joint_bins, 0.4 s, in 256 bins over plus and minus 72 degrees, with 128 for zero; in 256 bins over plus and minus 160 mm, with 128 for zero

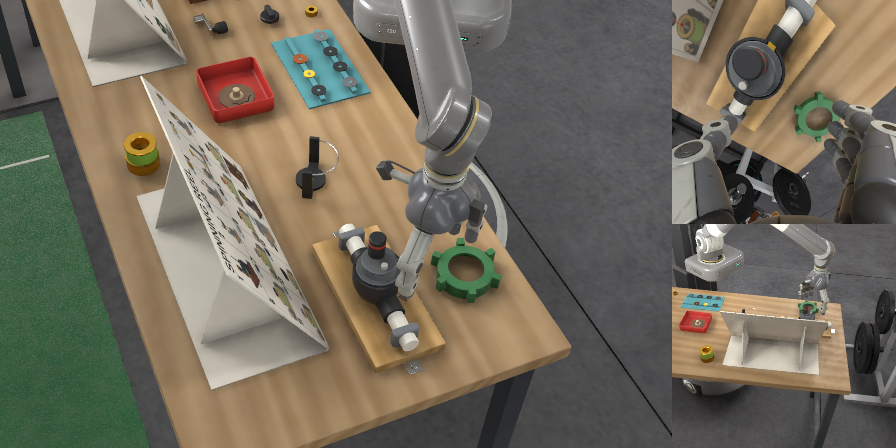R joints 13 42 31 82 -43 75 -154, 683 82 119, -1 1 -100, -90 43 1, 125, tips 0 -76 176, 30 72 178, 0 72 178, -30 73 178. Torso joints 720. Camera 1629 29 1272, -65 -7 -76, -14 99 3

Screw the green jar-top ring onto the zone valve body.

124 125 131 146 128 112 136 193 128 129 127 128 129 128 128 128 128 128 128 128 128
